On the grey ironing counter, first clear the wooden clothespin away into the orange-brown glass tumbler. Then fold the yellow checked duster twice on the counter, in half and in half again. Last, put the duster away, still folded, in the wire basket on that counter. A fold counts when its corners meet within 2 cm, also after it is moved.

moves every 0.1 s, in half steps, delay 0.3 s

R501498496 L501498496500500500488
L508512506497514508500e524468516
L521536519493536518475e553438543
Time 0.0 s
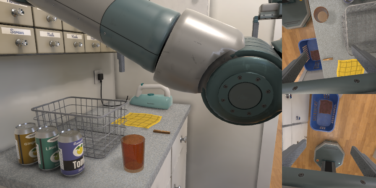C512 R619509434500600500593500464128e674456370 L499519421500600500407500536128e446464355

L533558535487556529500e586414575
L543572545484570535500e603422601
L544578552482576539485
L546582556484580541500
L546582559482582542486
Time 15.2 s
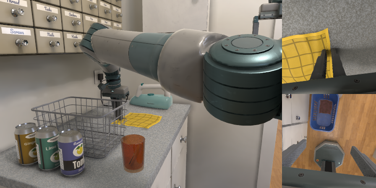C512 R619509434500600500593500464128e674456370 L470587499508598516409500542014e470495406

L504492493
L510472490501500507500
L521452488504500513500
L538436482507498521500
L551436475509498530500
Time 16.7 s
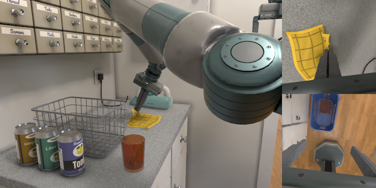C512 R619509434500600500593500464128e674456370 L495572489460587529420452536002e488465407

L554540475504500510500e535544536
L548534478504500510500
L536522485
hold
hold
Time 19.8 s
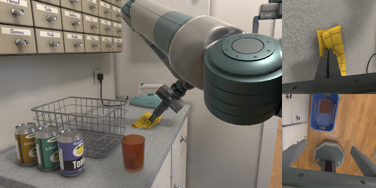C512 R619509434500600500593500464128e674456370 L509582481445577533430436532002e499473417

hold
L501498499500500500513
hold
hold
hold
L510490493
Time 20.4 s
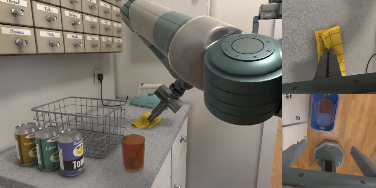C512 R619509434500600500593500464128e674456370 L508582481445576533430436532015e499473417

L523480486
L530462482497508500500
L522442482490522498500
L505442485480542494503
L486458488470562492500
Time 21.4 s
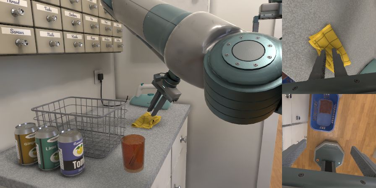C512 R619509434500600500593500464128e674456370 L509573478461585536446448566018e487466407

L471496484463580491500e433550465
L469498483463582491503e451550478
L468500481462582489500e468544490
L468506481463580491500e484542504
L472518483469568491500
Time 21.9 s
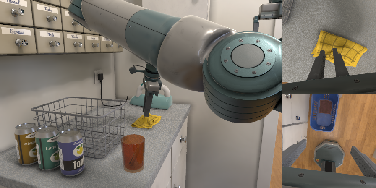C512 R619509434500600500593500464128e674456370 L502573475489597523499477597025e465475394

L479526484477552494500
L487520490486530497500
hold
hold
L501496496
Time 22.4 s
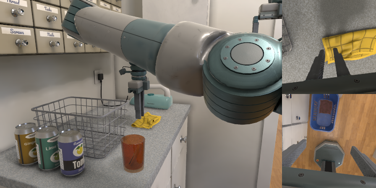C512 R619509434500600500593500464128e674456370 L496576473501600505540495592025e462481395

hold
L501498499501500501489
L507500513500496500500
L515504530499492501479
L523508544497488503500
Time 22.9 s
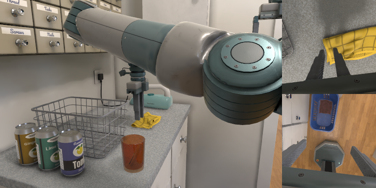C512 R619509434500600500593500464128e674456370 L496577472502600503543497590025e463482396

L527512551497488503500
L530520546497490503500
L529528533
L531528517500496500500
L530526505
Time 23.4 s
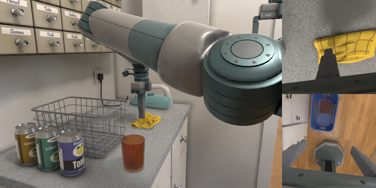C512 R619509434500600500593500464128e674456370 L499579480500600501537499593000e470481403

L530518496
L530512491
L530508488
L529506486500500500521
L523504492
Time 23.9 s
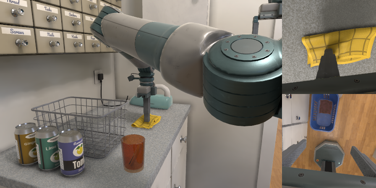C512 R619509434500600500593500464128e674456370 L506585483500600500535500594000e478483409

L516500499500500500540
L510498504
L506496506500500500521
L504496507
L506496506500500500520
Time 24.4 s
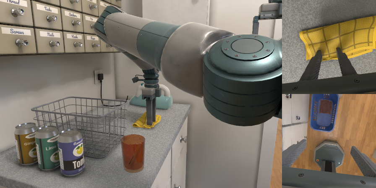C512 R619509434500600500593500464128e674456370 L510587482500600500535500594042e480483410

L507496507
L507496507501500501521
L506496506
L506496506
L503482503
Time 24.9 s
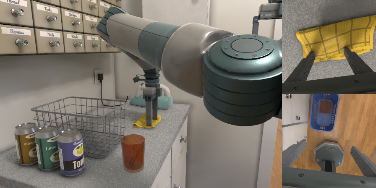C512 R619509434500600500593500464128e674456370 L511586484500600500535500594098e481484412

L501464501
L500450500
L497446497
L499458499
hold
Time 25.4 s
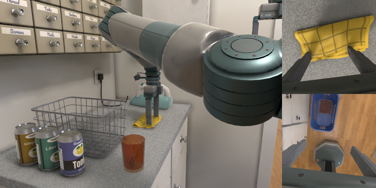C512 R619509434500600500593500464128e674456370 L512583486499600500535500594105e483483412

L500490497
hold
hold
hold
hold
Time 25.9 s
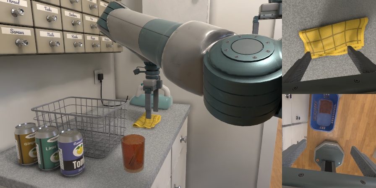C512 R619509434500600500593500464128e674456370 L511577486499600500535500594105e482480411

L505502473499500496464
L508506451499500493460
L508510431497500491460
L510512424497500491460
L511518428497500491460
L511524437496500493475
L508532453
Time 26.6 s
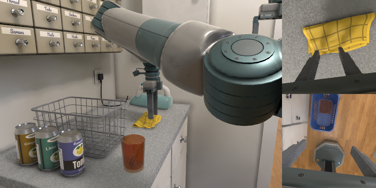C512 R619509434500600500593500464128e674456370 L512579480502600500535499594054e477480407

L505534470497500497500
L502530484
L500520492
hold
L499502496
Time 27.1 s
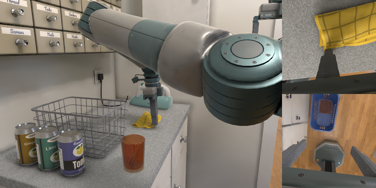C512 R619509434500600500593500464128e674456370 L514584469507600498535500594000e470482403

L494500494
L492500491
L489500491
L489500491
hold
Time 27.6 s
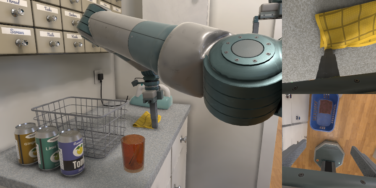C512 R619509434500600500593500464128e674456370 L514587468507600498535500594000e469483403

L494498494
L497488494
L496476496500500500510
L492456500500500500507
L482444504501500501518
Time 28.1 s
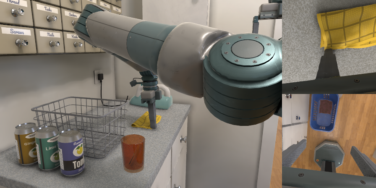C512 R619509434500600500593500464128e674456370 L512587467507600498535500594000e468484401

L460448513504502504500
L442464520507504507508
L435482524508504509500
L440492522508504509500
L460496513
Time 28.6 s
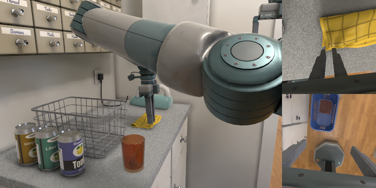C512 R619509434500600500593500464128e674456370 L509579468507600498535499594018e466481399

hold
hold
hold
hold
hold
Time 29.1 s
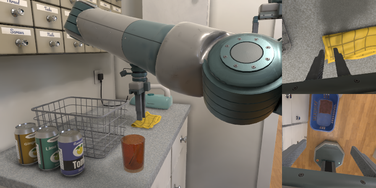C512 R619509434500600500593500464128e674456370 L498577472502600503537497593026e463482396

hold
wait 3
L487506513499498501500
L473514526497498503500
L465524533496498504500
L468530528497498503500
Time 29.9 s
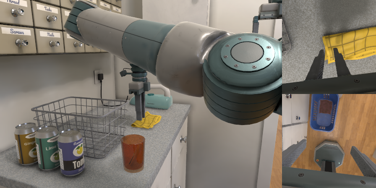C512 R619509434500600500593500464128e674456370 L498578472502600503537497593026e463482396

L476526515
L481518507
L486508503
L487504501
L487502504
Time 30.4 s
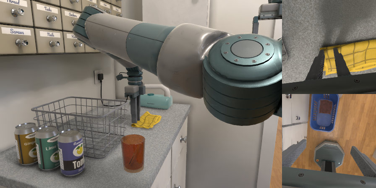C512 R619509435500600500593500464128e674456370 L491583478500600500536500593026e467485401

L487500504
hold
L496498499
hold
hold
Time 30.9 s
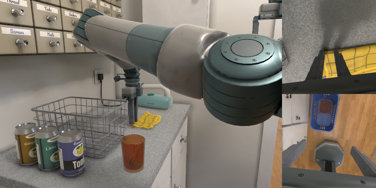C512 R619509434500600500593500464128e674456370 L488585479500600500536500593026e467486402

L503478494500482500500
L507460490499462501506
L513458485500438503500e511466497
L517472475500420503506
L520486472500410503500
L520494469500406503506
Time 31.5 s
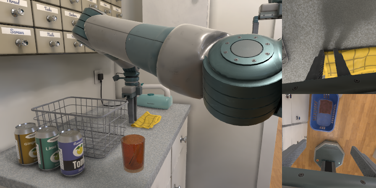C512 R619509434500600500593500464128e674456370 L488582479500600500528500596032e467485401

L520498469500406503500
L520498466500406503506
L522496468499404501500
L522498468499408501503
L517506472499422501500e520480509
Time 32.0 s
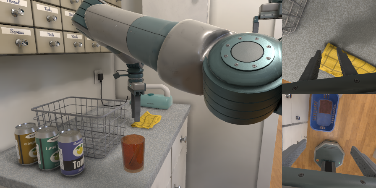C512 R619509434500600500593500464128e674456370 L492579474498600500466500594044e468478399

L513516479500440503500
L509514486500464500500
hold
L501500496500496500500
hold
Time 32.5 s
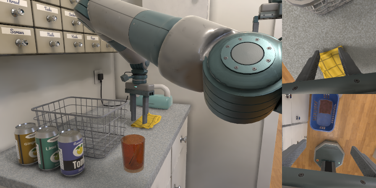C512 R619509434500600500593500464128e674456370 L496581469497600498418499558053e470473399

hold
hold
L503508497
L503518497
L503524497
L503524497
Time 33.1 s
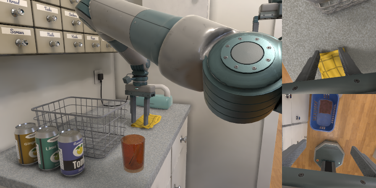C512 R619509434500600500593500464128e674456370 L496582468497600497414499551053e471473400

L503518497
L503512497
hold
L500502497
L500502497
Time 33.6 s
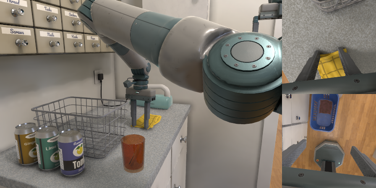C512 R619509434500600500593500464128e674456370 L497587468497600497414499552053e472475401

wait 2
L499502499
L496502499500500500504
hold
L494502500500500500505
L494502500
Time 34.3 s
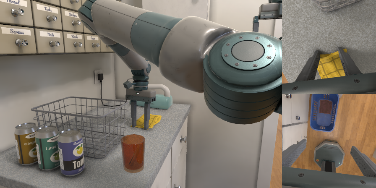C512 R619509434500600500593500464128e674456370 L497587468497600498414499552053e472475401

L493502501500500500504
hold
L493502498500500500505
hold
L496502499
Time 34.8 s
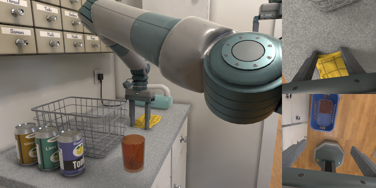C512 R619509434500600500593500464128e674456370 L496587469497600498414499552065e471476401

hold
L497502497
hold
hold
hold
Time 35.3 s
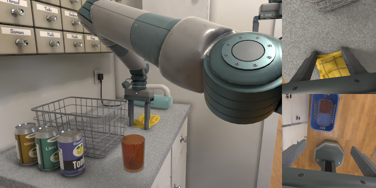C512 R619509434500600500593500464128e674456370 L495587469498600498415499552070e471476401

L499498496
L499484496
L499468496499502501500
L501456499500520500500
L504452501501544499495
L506456506501566499496
L506466506501578499490
L504478507501584499500
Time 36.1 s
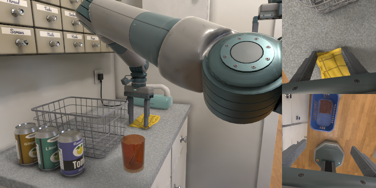C512 R619509434500600500593500464128e674456370 L495582470497600498420499560065e470475399

L503488506501588499479
L501494504503588497500
L501498504504588499469
L503498503504588499500
L503498503504588499492
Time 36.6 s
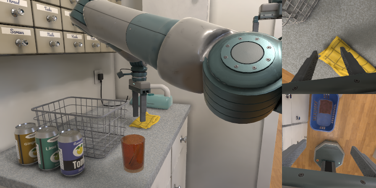C512 R619509434500600500593500464128e674456370 L496577472498600500469499595044e467477398

L503496503501580499500
L501496501501568499500
L500498500501544499500
L501498499
L501498496500508500500
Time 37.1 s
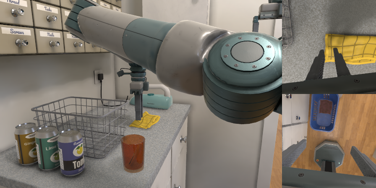C512 R619509434500600500593500464128e674456370 L496577473501600503524497597026e464481396

hold
L501496496
hold
L500506497
L499526496501498501500
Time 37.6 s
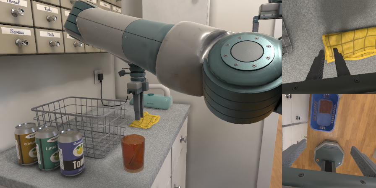C512 R619509434500600500593500464128e674456370 L496577473501600503538497593026e463482396

L497542494
L497548494503496500500
L497542494
L499530496
L501518499
L504508501
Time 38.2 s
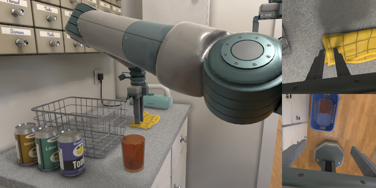C512 R619509434500600500593500464128e674456370 L495583473501600503537497593026e463484397

L504502504500500500492
L506502506
L504502507500500500490
L503502506499500501495
L503502506499500501493
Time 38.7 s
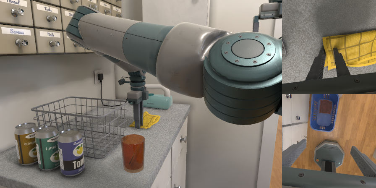C512 R619509434500600500593500464128e674456370 L496587473501600504536496593024e464485398

L503500506
L504498504
L504496501
L504482501
L504460504503500500500
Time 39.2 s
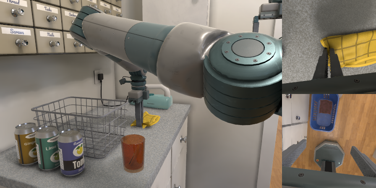C512 R619509434500600500593500464128e674456370 L496587475501600504536496593007e466485400

L510440516
L515428530507500499500
L522430546508500500500
L526436558513500502500
L531454567513500502500
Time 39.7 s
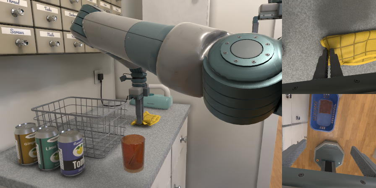C512 R619509434500600500593500464128e674456370 L497583477501600504536496593007e466483400

L536470574514500503500
L534492576513500502500
L531514570513500502500
L527532560
L523544553508500500500
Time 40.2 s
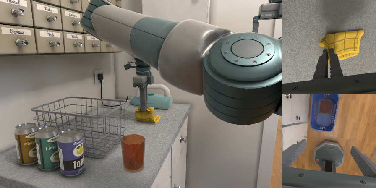C512 R619509434500600500593500464128e674456370 L502571489500599512536489593006e473479404

L520546544
L518546538
L515536530
L510520516503500500500
hold
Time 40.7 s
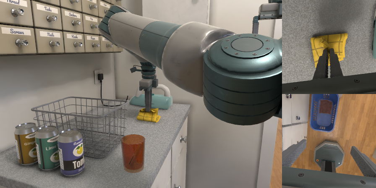C512 R619509434500600500593500464128e674456370 L508579503500598518536484592006e485485415

L501498499
hold
hold
L501498501
L503498503
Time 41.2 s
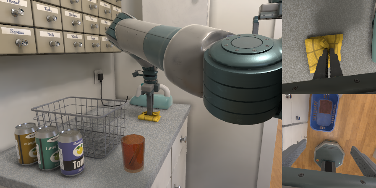C512 R619509434500600500593500464128e674456370 L510583507500598519536483592006e487487416

L503496503
L503496500500500500520
hold
hold
hold
